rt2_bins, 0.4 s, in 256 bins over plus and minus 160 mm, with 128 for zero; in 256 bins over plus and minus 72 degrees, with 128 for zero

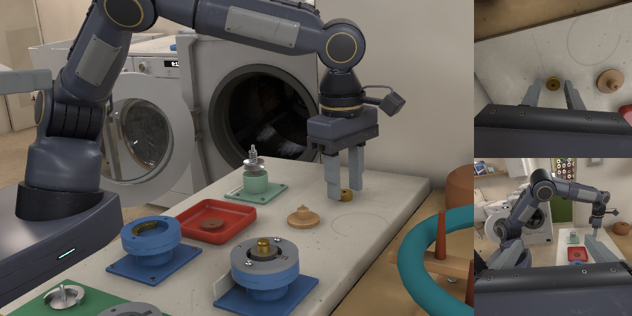R 399 -115 274, -18 97 -15, 98 17 -3, 110. L 582 313 21, 1 0 -100, -25 -97 0, 40. Camera 975 -435 368, -60 74 -32, 79 60 -8

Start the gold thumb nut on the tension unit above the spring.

0 128 128 128 128 128 128 0 128 128 125 128 128 128 162
